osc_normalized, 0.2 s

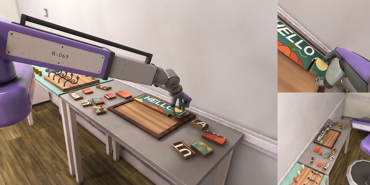R 756 95 781, 0 0 -100, 93 37 0, 46, tips 15 15 122, 24 76 123, 6 76 123, -8 28 65, -17 31 57. Base. Camera 230 -632 1258, 36 84 -40, 92 -39 2

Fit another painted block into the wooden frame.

[-0.001, 0.007, -0.064, -0.003, -0.061, -0.014, 0.33, 0.000, 0.000, 0.000, 0.000, 0.000, 0.000, 0.000, 0.000, 0.000, 0.000, 0.000, 0.000, 0.000, 0.000, 0.000, 0.000, 0.000, 0.000]
